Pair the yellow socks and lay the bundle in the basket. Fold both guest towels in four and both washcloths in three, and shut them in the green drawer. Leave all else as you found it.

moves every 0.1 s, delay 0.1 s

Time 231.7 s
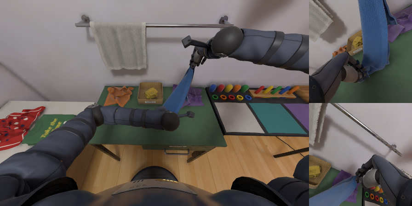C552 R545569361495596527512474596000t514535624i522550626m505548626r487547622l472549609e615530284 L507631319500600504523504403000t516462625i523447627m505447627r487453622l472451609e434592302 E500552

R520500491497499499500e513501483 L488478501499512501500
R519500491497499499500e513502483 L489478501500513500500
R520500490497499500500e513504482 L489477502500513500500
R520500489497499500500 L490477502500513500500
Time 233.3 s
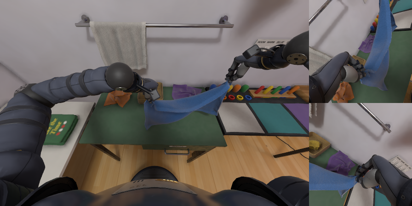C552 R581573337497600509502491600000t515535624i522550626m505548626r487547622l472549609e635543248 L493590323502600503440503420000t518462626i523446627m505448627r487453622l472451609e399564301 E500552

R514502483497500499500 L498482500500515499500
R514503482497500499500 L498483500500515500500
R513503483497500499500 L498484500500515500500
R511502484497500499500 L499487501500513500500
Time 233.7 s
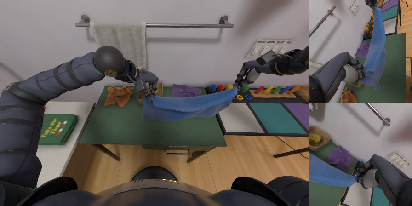C552 R588574329498600505501496600000t514535624i522550625m505548626r487547622l472549609e636547240 L492582322503600502423504436000t518462626i523446627m505449627r487453622l472451609e396560300 E500552

R508501486497500499500 L500489501500511500500
R506501489 L500491500499509500500
R505501492499500499500 L499494499500507500500
R503501495 L499496500500504500500
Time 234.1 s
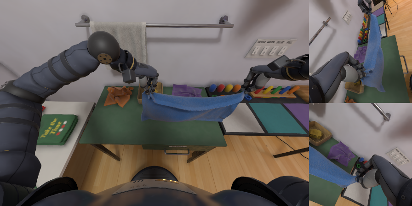C552 R592575323499600501501499600000t514535624i522550625m505547626r487547622l472549609e637550234 L492577323503600501413503450000t518462626i523446627m505449627r487453622l472451609e396559300 E500552

R502500497499500500500 L500497500500502500500
R501500498 L500499500500501500500
hold
hold
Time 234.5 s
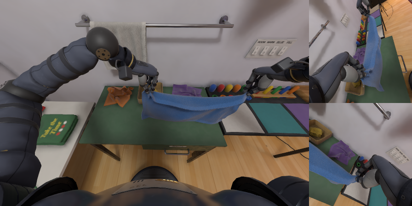C552 R593575321500600500501500600000t514535624i522550625m505547626r487547622l472549609e637551233 L492575323503600502411504454000t519462626i523446627m505449627r487453622l472451609e396559300 E500552

hold
hold
hold
hold
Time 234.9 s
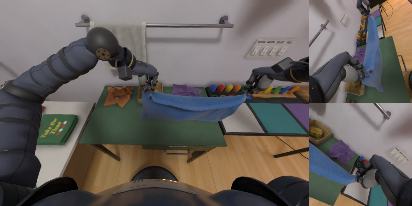C552 R593575321500600500501500600000t514535624i522550625m505547626r487547622l472549609e637551233 L492575323503600501411504454000t519462626i523446627m505449627r487453622l472451609e396559300 E500552

hold
hold
hold
hold
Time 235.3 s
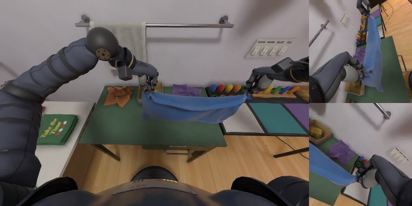C552 R593575321500600500501500600000t514535624i522550625m505547626r487547622l472549609e637551233 L492575323503600501411503454000t519462626i523446627m505449627r487453622l472451609e396559300 E500552

hold
hold
hold
hold
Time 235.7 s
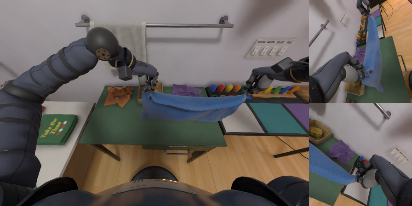C552 R593575321500600500501500600000t514535624i522550625m505547626r487547622l472549609e637551233 L492576323503600501411503454000t519462626i523446627m505449627r487453622l472451609e396559300 E500552

hold
hold
hold
hold
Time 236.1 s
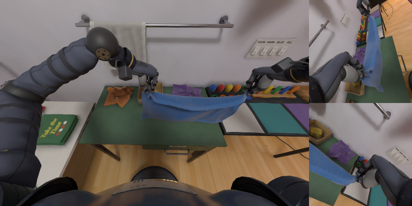C552 R593575321500600500501500600000t514535624i522550625m505547626r487547622l472549609e637551233 L492575323503600501411503454000t519462626i523446627m505449627r487453622l472451609e396559300 E500552

hold
hold
hold
hold
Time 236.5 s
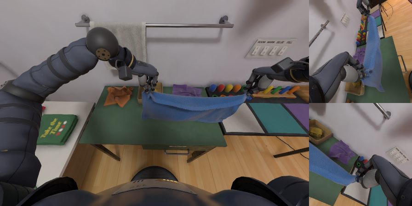C552 R593575321500600500501500600000t514535624i522550625m505547626r487547622l472549609e637551233 L492575323503600501411503454000t519462626i523446627m505449627r487453622l472451609e396559300 E500552

hold
hold
hold
hold
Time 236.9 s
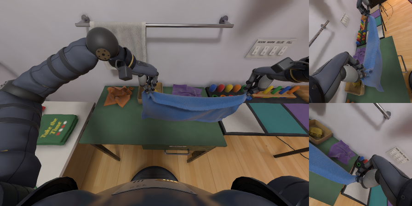C552 R593575321500600500501500600000t514535624i522550625m505547626r487547622l472549609e637551233 L492575323503600501411503454000t519462626i523446627m505449627r487453622l472451609e396559300 E500552

hold
hold
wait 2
R500500501 L500499501
R500500502 L500500502
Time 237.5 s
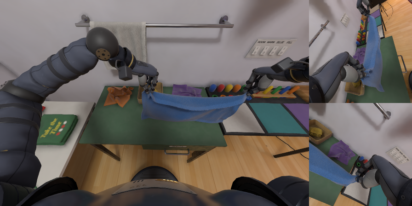C552 R593575321500600500501500600000t514535624i522550625m505547626r487547622l472549609e637551233 L492575323503600501411503454000t519462626i523446627m505449627r487453622l472451609e396559300 E500552

R500500503501500500500 L500500503
R500500505 L499500505
R500501507502500500500 L499500508
R500501509502500500500 L500501509
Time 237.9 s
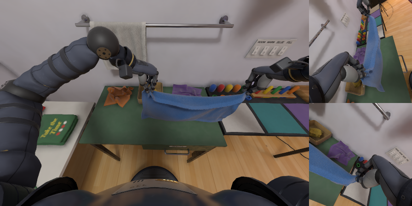C552 R593575323500600501501499600000t514535624i522550625m505547626r487547622l472549609e637551234 L492575324503600501411503454000t519462626i523446627m505449627r487453622l472451609e396559300 E500552

R501501511502500500500 L500502511
R501502512503500500500 L499502513
R500502514503500500500 L499502515e501498501
R500502516504500500500 L500503517
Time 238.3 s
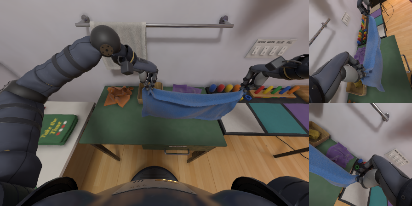C552 R594576328500600505501495600000t514535624i522550626m505548626r487547622l472549609e636550236 L492576329503600501411503454000t519462626i523446627m505449627r487453622l472451609e397559300 E500552

R501503518504500500500 L500503519
R501505519504500500500 L499505520
R501506521505500500500 L500506521
R501506522505500499500 L500506522
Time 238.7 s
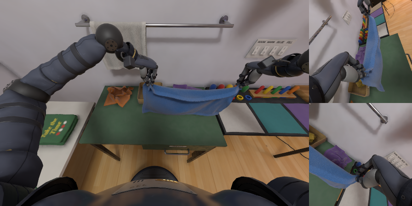C552 R594578337500599511501489599000t514535624i522550626m505548626r487547622l472549609e636548241 L491578339503600501411503454000t519462626i523446627m505449627r487453622l472451609e399560302 E500552

R500506522505500499500 L500506523
R500507523505500500500e497494512 L500507524
R500508525504500500500e497492515 L500508525
R501509526504500500500e497494516 L500509527
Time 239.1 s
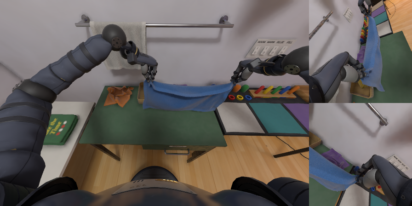C552 R594581348501598518501482598000t514535624i522550626m505548626r487547622l472549609e635546247 L492582349503600501411503454000t519462626i523446627m505449627r487453622l472451609e403561304 E500552

R501511526504500500500e495495519 L501510527
R501511525503501500500 L500511526
R500511522503500500500 L500512522
R500513517503500500500 L500513517
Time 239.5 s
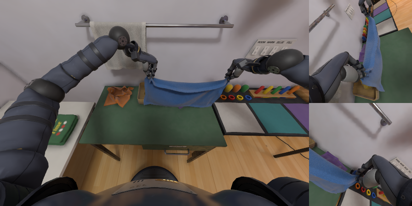C552 R594585358501598522501478598000t514535624i522550626m505548626r487547622l472549609e634544253 L492586360503600501411503454000t519462626i523446627m505449627r487453622l472451609e407563306 E500552

R500514508503500500500 L500514509
R500515500 L500515501
R500517492 L500517492
R500519485501500500500 L499518485
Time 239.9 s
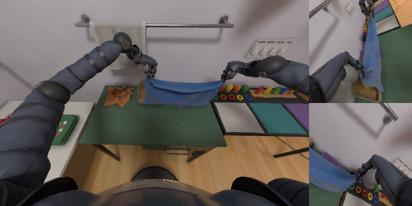C552 R594592363500597525501475597000t514535624i522550626m505548626r487547622l472549609e633545256 L492592364503600501411503454000t519462626i523446627m505449627r487453622l472451609e409566306 E500552

R499519482 L499519482
R499519481 L500519481
R500519482499500500500 L499519482
R500519484 L499519483e489507492
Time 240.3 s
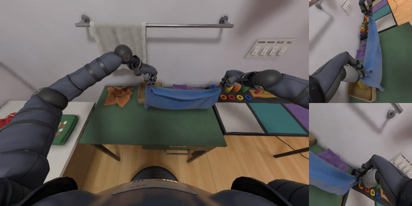C552 R594601356500597526501474597000t514535624i522550626m505548626r487547622l472549609e634548250 L492601357503600502411504454000t519462626i523446627m505449627r487453622l472451609e405571303 E500552

R499518484499500500500 L500518484
R500516484 L500516485
R500510490499500500500 L499510490
hold
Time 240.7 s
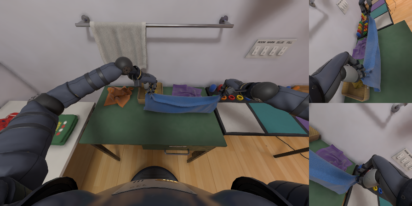C552 R594609348501597525501475597000t514535624i522550626m505548626r487547622l472549609e635550245 L492609350503600502411503454000t519462626i523446627m505449627r487453622l472451609e401574299 E500552

hold
hold
hold
hold
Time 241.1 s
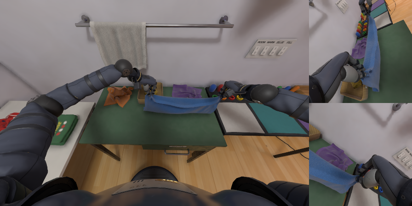C552 R594610348500597524501476597000t514535624i522550626m505548626r487547622l472549609e635550245 L491610349503600501411503454000t519462626i523446627m505449627r487453622l472451609e400575299 E500552

R500501498 L500501498
R500507492 L500508492
R500514486499500500500 L500515486
R499517483 L500516483
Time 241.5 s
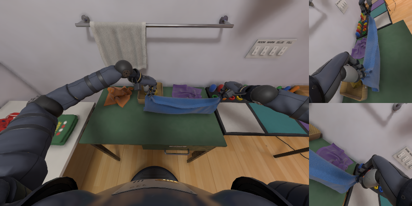C552 R594611346501597524501476597000t514535624i522550626m505548626r487547622l472549609e636551244 L492611348503600501411503454000t519462626i523446627m505449627r487453622l472451609e400576298 E500552

R499517482 L499516482
R500516482499500500500 L499517482
R500517482 L499517482
R499517482499500500500 L499517482
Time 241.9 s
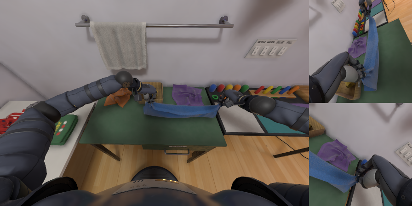C552 R594619338501597523501477597000t514535624i522550626m505548626r487547622l472549609e636552239 L492619340503600502411503454000t519462626i523446627m505449627r487453622l472451609e397580295 E500552

R499517482 L500517481
R500516482499500500500 L500516481
R500516482 L499516482
R500516482498500500500 L499517482
